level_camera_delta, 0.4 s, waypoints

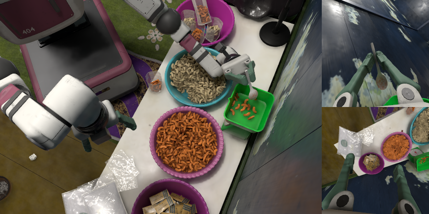R -188 599 172, 0 100 0, 90 0 43, 100. L 165 702 353, 10 -68 -73, -91 23 -34, 5. Camera 1119, -10 93 36, 99 11 0

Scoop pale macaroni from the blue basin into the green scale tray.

R500500500 L497502501505503501495
